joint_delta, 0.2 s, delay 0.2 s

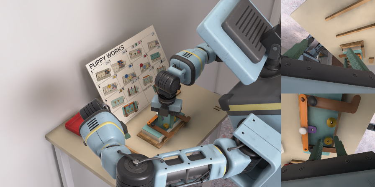R joints 123 -6 -94 82 93 -86 155, 445 114 63, -1 0 -100, -93 -37 1, 32. L joints 138 65 -109 97 -54 92 -103, 443 339 113, -34 -37 -86, 74 -67 -1, 110. Torso joints 348. Base. Camera -161 980 1068, 50 -59 -63, -77 -64 -1

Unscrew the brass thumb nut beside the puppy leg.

R500500500500500500495479 B500500500
